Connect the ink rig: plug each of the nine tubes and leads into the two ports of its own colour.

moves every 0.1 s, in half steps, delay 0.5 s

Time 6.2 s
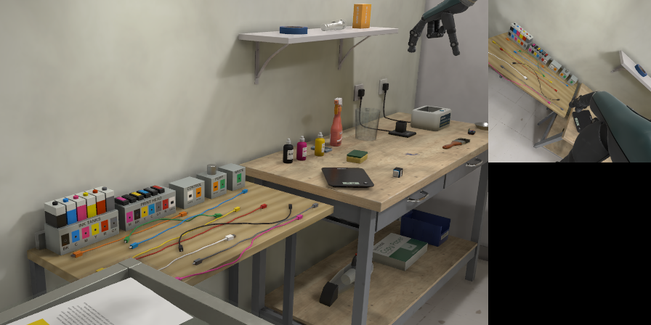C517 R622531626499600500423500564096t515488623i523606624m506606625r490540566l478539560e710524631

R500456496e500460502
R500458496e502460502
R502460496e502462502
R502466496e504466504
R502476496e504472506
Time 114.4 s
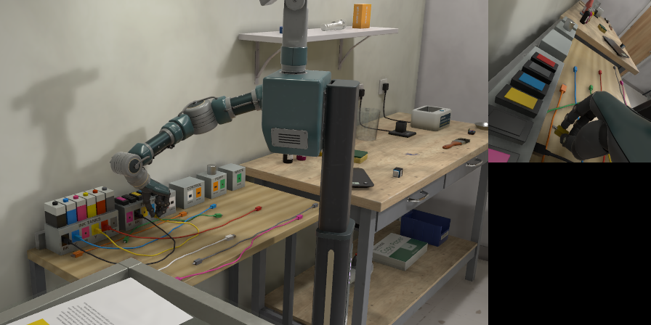C517 R431672677498600509574495567002t515539624i522559626m502552624r490543556l478542550e465600711

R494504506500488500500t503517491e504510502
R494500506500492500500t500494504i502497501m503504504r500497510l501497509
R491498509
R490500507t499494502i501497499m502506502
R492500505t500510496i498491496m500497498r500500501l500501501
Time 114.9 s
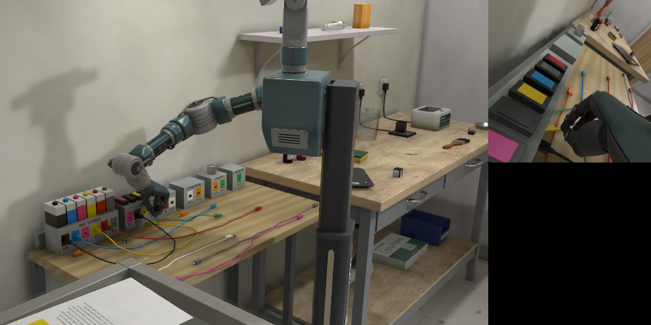C517 R429673679497599510565495576000t515549620i522554625m503546621r490543556l478542550e466601711

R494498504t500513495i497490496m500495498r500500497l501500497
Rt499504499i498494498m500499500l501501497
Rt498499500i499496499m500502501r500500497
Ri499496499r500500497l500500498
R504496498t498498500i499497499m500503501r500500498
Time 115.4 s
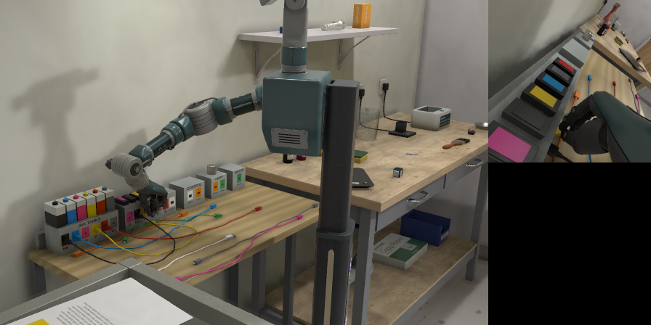C517 R426673681497600509562495578000t517546623i525554626m506548623r490540565l479539559e466601711

R508488493t498493501i500503500m500509502r500500501l500500501
R517480489500498500500t498485501i500509500m500515502r500501504l500500504
R535474481500496500500t498483501i500512500m500516502r500500504
R551470478500494502500i499508500l500500502
R560468475500492502500r500500502l500500501e498484520
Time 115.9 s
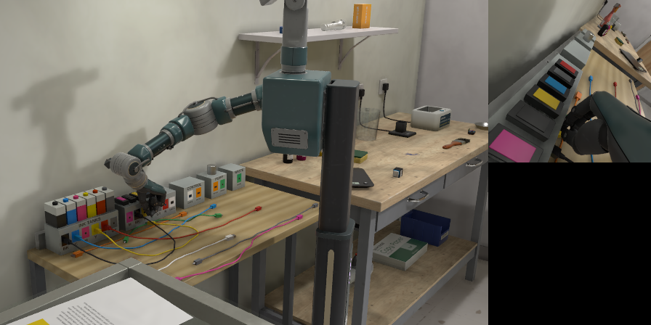C517 R426673681496599509562495578000t517546623i525554626m506548623r490540561l479539555e466600711

R558472476500492502500e497480516
R545480481500494500500t500500501m501500500e497484508
R529488488500496500500e498492504
R514494493i500500499e498494498
hold
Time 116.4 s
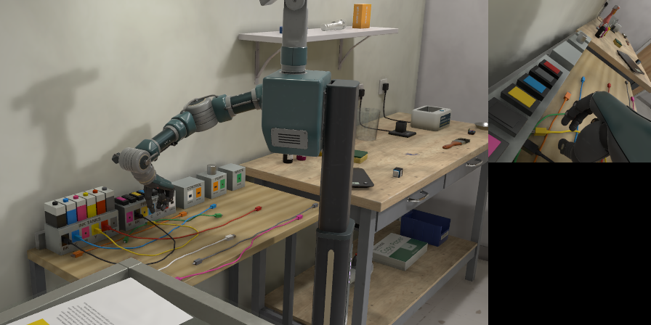C517 R436666677495599509559496581021t515529624i524565626m506565626r490540565l479539559e465598716

hold
hold
R500504500500496498500t500502499i500501500m500499499
R498508504500492498500t501507499i500499500m500497499r500500499
R499512508500486498500t500502500m500498500r500499500
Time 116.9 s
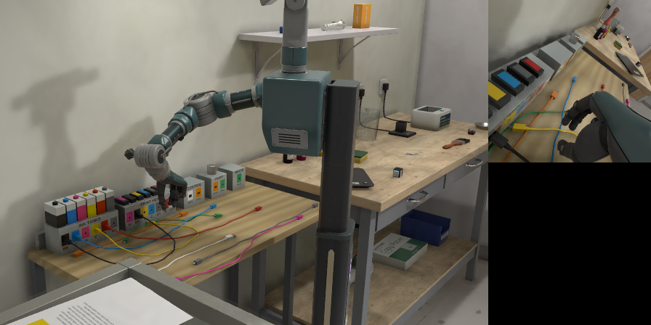C517 R442663674494599509556496583021t515529625i524565625m507565626r490540566l478539559e465595717

R497516510498480498500t500502500i500499500e498490506
R495520512498476496500t500506498i500497499m499497499r500500499l501500499e494478500
R495524516500472496500t500499500i500501500m500499500r500501500l501500500e496482504
R495526516498470496500i500499501l500500501
R493528519498470494500r500500501l500500501
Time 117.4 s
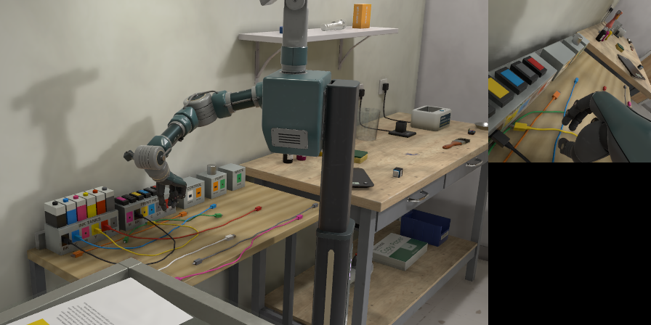C517 R442665675495600508549495587016t515533624i524564625m507563625r490540566l478539559e465595717

R493532519500472496500
R495538514500474496500
R498540506498484498500
R500538502500494500500
R502528500500498500500
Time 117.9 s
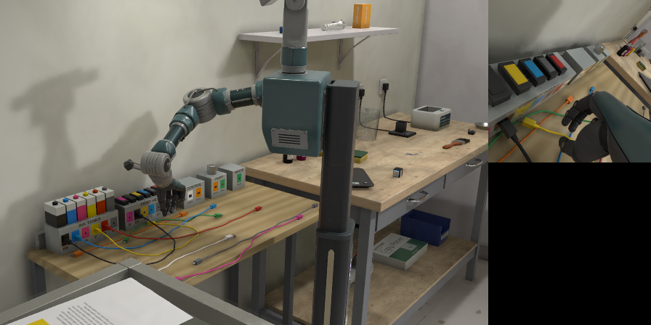C517 R440672680498600505527495596015t515532624i524563626m507562625r490540566l479539560e465592719

R502516498
hold
R502502500
hold
hold
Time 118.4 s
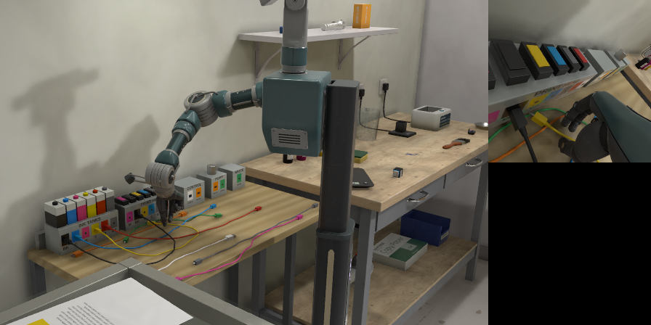C517 R439681682499600505515496599015t515532624i524562626m507562625r490540566l479539560e466596719

Rt500504500i500494499m500495500
hold
Rt500505500i500494500m500495500
R502504500t500505500i500496500m500495500
Rt500506500i500496500m500495500
Rt500507500i500495500m500495500
Rt500508499i500495500m500495500
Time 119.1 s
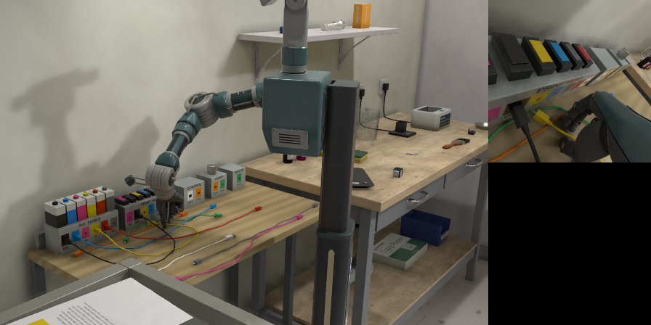C517 R439682682499600504514496599012t515532624i524559625m507559625r490540566l479539560e466596719

Rt500510499i500495499m500494500
Rt500511498i500495498
Rt501509497i499498499m499496498
Rt501515495i498495498m499494496r500500498l500500499
Rt502521493i497493498m498492495r500500497l500500497
